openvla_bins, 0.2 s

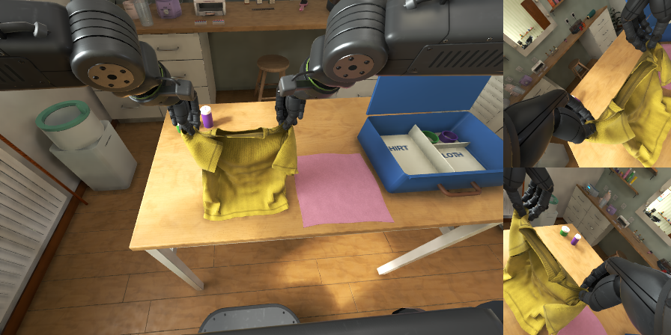R 69 -88 428, -2 69 72, -35 -68 64, 0, tips 13 37 102, 17 48 105, 3 46 105, -10 42 102, -23 44 92. L -120 -76 420, 4 69 72, -21 71 -67, 0, tips 14 -36 103, 17 -48 106, 4 -46 105, -11 -42 102, -23 -43 92. Base. Camera 541, 0 -62 -79

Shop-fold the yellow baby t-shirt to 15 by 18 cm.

126 126 144 127 130 131 0 128 128 128 128 128 128 128 128 128 128 128 128 128 128 128 125 127 145 127 126 126 0 128 128 128 128 128 128 128 128 128 128 128 128 128 128 128 128 128 128
